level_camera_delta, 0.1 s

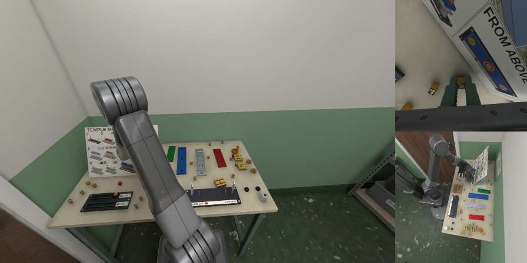R -276 655 516, 0 100 0, 46 0 89, 12. Base. Camera 678, 0 56 83, 100 0 0

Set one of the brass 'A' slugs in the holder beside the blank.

R498480498500498500488 B500500500
